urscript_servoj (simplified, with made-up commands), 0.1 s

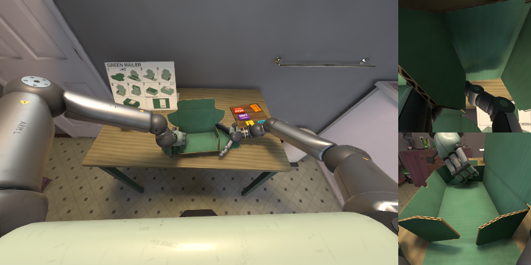R joints 49 43 -73 70 -42 49 111, 540 -103 837, -3 96 -27, 100 4 3, 126, tips 0 -102 125, 23 101 130, 0 102 129, -23 102 129. L joints 92 28 -124 113 -46 -44 65, 557 105 834, 57 -6 -82, 17 98 4, 0, tips 0 2 140, 23 -17 147, 0 -12 144, -23 -16 146. Torso joints 741. Base. Camera 128 -3 1459, 59 -2 -80, -3 -100 0
right: servoj([0.8496, 0.7585, -1.2805, 1.2250, -0.7393, 0.8592, 1.9397])
right: rq_move(0)
right: set_thumb([0.000, -0.102, 0.125])
right: set_index([0.023, 0.101, 0.130])
right: set_middle([0.000, 0.102, 0.129])
right: set_ring([-0.023, 0.102, 0.129])
left: servoj([1.6111, 0.4817, -2.1668, 1.9636, -0.8096, -0.7692, 1.1387])
left: rq_move(255)
left: set_thumb([0.000, 0.002, 0.140])
left: set_index([0.023, -0.017, 0.147])
left: set_middle([0.000, -0.012, 0.144])
left: set_ring([-0.023, -0.016, 0.146])
set_torso([0.741])
set_base([0.000, 0.000, 0.0000])

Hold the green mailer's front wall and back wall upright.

right: servoj([0.8522, 0.7540, -1.2810, 1.2209, -0.7410, 0.8596, 1.9403])
right: set_thumb([0.000, -0.093, 0.133])
right: set_index([0.023, 0.093, 0.135])
right: set_middle([0.000, 0.092, 0.135])
right: set_ring([-0.023, 0.092, 0.135])
left: servoj([1.6006, 0.4703, -2.1736, 1.9505, -0.8119, -0.7613, 1.1308])
left: set_thumb([0.000, -0.015, 0.129])
left: set_index([0.023, -0.009, 0.145])
left: set_middle([0.000, 0.007, 0.134])
set_base([0.000, 0.000, 0.0004])
